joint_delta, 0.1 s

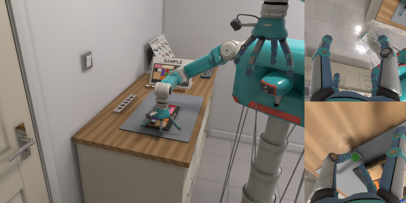R joints 13 55 -18 109 -123 98 -13, 370 -412 39, 0 -1 -100, -73 -68 1, 31, tips 0 -22 123, 97 0 108, 0 22 124, -92 0 112. L joints 123 29 -80 52 -60 108 -37, 481 58 501, 0 0 -100, 0 -100 0, 126, tips 0 73 123, 73 0 123, 0 -73 123, -73 0 123. Torso joints 548. Base. Camera 1136 318 695, -62 -65 -43, -73 69 2

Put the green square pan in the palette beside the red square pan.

R497494491487490486494501t500500500i500500500m500500500r496500496 B500500500
